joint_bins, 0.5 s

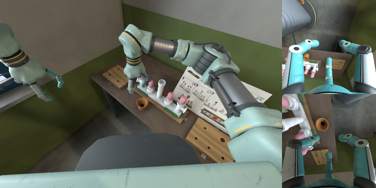R joints 85 11 -79 95 -139 125 123, 469 10 261, 0 0 -100, -11 99 0, 59, tips 0 -37 146, 33 19 146, -33 19 146. L joints 97 70 -82 117 -127 127 86, 399 371 322, 0 0 -100, 11 99 0, 63, tips 0 40 146, 34 -19 146, -34 -20 146. Torso joints 503. Base. Head -3 53. Camera 98 0 680, 60 -3 -80, -5 -100 0

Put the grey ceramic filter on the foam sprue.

128 127 128 127 128 128 128 106 128 128 128 128 128 128 128 128 128 128 129 128 128 128 128 127 112 128 128 128 128 128 128 128 128 128 128 104 63 178 128 128
